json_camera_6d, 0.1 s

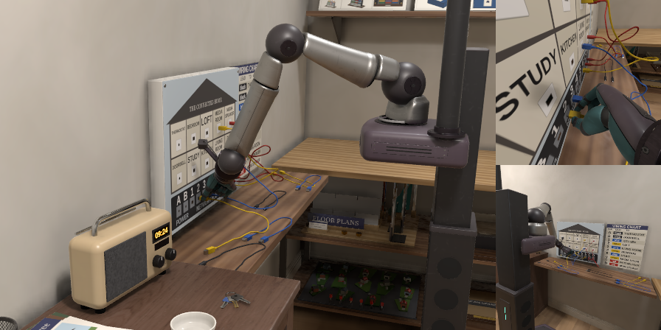R -131 97 1757, -58 70 42, 39 -23 89, 1, tips 13 36 124, 16 60 125, 6 45 63, -10 43 56, -22 42 51. Base. Camera 624, 1 -97 -24
{"arm": {"position": [-0.131, 0.097, 1.757], "rotation": [-0.721, -0.679, 0.141, 0.387, -0.225, 0.894], "gripper": 0.001, "thumb": [0.013, 0.036, 0.124], "index": [0.016, 0.060, 0.125], "middle": [0.006, 0.045, 0.063], "ring": [-0.010, 0.043, 0.056], "little": [-0.022, 0.042, 0.051]}, "base": [0.000, 0.000, 0.000]}

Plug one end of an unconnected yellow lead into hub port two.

{"arm": {"position": [-0.141, 0.097, 1.758], "rotation": [-0.719, -0.681, 0.138, 0.385, -0.225, 0.895], "gripper": 0.000, "thumb": [0.020, 0.065, 0.111], "index": [0.022, 0.030, 0.111], "middle": [0.006, 0.045, 0.063], "ring": [-0.010, 0.043, 0.056], "little": [-0.022, 0.042, 0.051]}, "base": [0.000, 0.000, 0.000]}
